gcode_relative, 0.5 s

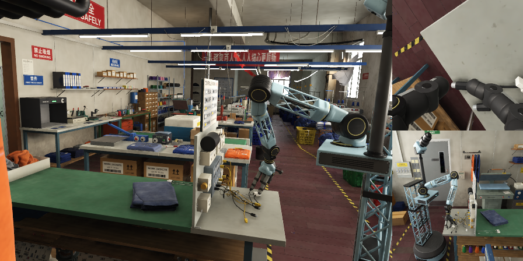R 515 -157 74, 13 -34 -93, 28 91 -29, 21, tips 0 -23 176, 30 125 157, 0 22 178, -30 125 157. Base. Camera 7 1655 702, 50 -85 -15, -86 -51 3

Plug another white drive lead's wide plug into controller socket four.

G91 G1 X5.0 Y-5.2 Z15.2 A0.1 B-0.5 C-0.5 S21.3
